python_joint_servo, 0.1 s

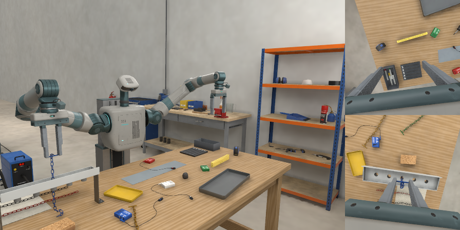R joints 146 69 -128 79 -76 105 3, 526 -628 288, 7 0 -100, 6 -100 1, 39. L joints -4 122 18 93 124 -100 12, 447 552 342, 0 0 -100, 0 -100 0, 128. Torso joints 627. Base. Camera 1555 -935 600, -72 67 -15, 68 73 1
right.servo_j([2.550, 1.198, -2.231, 1.373, -1.322, 1.829, 0.044])
right.gripper.move(0.039)
left.servo_j([-0.067, 2.135, 0.314, 1.624, 2.156, -1.739, 0.215])
left.gripper.move(0.128)
torso.move(0.627)
base.move(0.000, 0.000, 0.000)

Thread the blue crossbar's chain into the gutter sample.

right.servo_j([2.461, 1.257, -2.245, 1.447, -1.348, 1.752, 0.068])
right.gripper.move(0.033)
